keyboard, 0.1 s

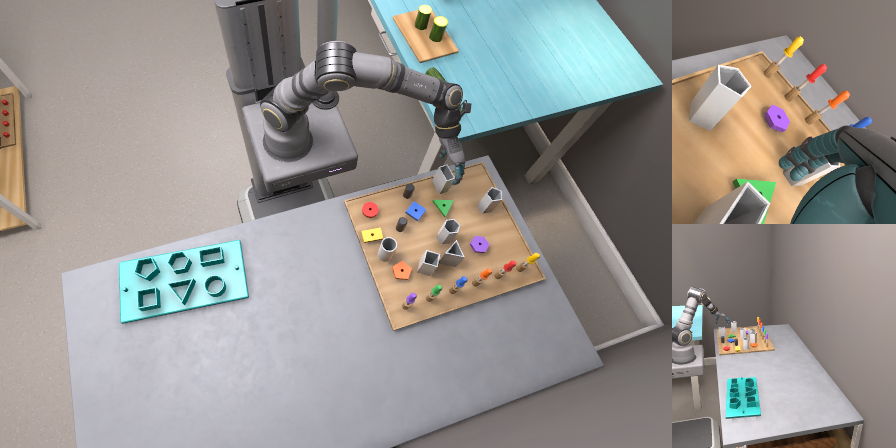R 365 1048 653, 1 100 0, 35 0 -94, 76, tips 13 -5 104, 20 84 105, 5 84 105. Base. Camera 1988, 4 91 41, 100 -4 0

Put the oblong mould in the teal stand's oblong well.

> d1 f1 x1 B 0 1 0.0
